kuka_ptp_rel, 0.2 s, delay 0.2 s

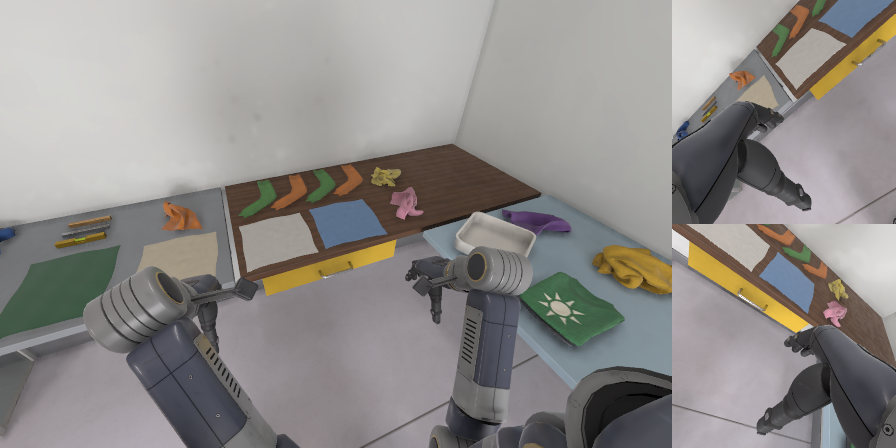R joints 20 17 8 119 14 -102 -21, 430 -314 973, 0 0 -100, 100 0 0, 96, tips 15 -12 123, 21 106 124, 4 106 125, -13 107 122, -28 104 102. L joints -68 51 62 121 -43 -97 -25, 444 118 1037, 0 0 -100, -100 0 0, 96, tips 15 12 123, 21 -106 124, 4 -106 125, -13 -107 122, -28 -104 102. Torso joints 622. Base. Head -15 39. Camera 113 -22 1495, 75 -21 -63, -26 -96 0

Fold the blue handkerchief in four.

R: PTP_REL {A1 -0.02, A2 -0.02, A3 -0.02, A4 0.06, A5 -0.02, A6 -0.02, A7 0.03}
L: PTP_REL {A1 0.02, A2 0.00, A3 0.02, A4 0.05, A5 0.03, A6 -0.02, A7 -0.05}
SET_base({forward 44.6, left -22.9, turn_left 0.57})
